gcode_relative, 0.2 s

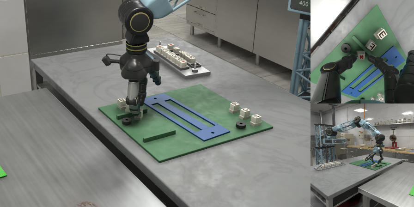R 877 -210 56, -11 -5 -99, -88 -46 12, 31, tips 0 -28 176, 30 124 157, 0 26 178, -30 124 157. Camera 1883 733 702, -68 -60 -42, -66 75 2

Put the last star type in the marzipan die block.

G91 G1 X0.2 Y-0.2 Z-9.7 A0.0 B0.0 C0.0 S30.6
